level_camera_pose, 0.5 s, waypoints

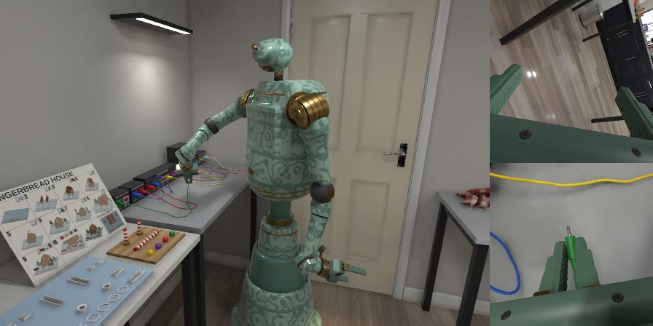R -295 514 1540, -4 82 58, 99 -5 14, 11. L 439 746 1052, 95 32 5, 28 -72 -64, 110. Base. Camera 1437, 0 26 97, 100 -1 0
R426628635496582558599495514011 L610686513595532505528428436110 B500500500

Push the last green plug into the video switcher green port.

R409616642482588543584491553000
